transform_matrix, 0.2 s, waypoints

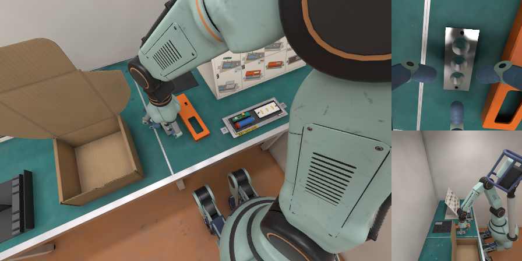R 359 147 24, 0 0 -100, -31 -95 0, 50, tips 0 -34 134, 28 17 134, -29 17 134. Base. Head -25 63. Camera 64 184 547, 41 -19 -89, -42 -91 0
matrix: 0.951 -0.308 -0.004 0.359 -0.308 -0.951 0.001 0.147 -0.005 0.000 -1.000 0.024; gripper: 0.050; thumb: 0.000 -0.034 0.134; index: 0.028 0.017 0.134; middle: -0.029 0.017 0.134
base: 0.000 0.000 0.000
head: -0.432 1.100

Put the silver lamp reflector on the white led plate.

matrix: 0.951 -0.309 -0.002 0.359 -0.309 -0.951 0.005 0.147 -0.003 -0.004 -1.000 0.023
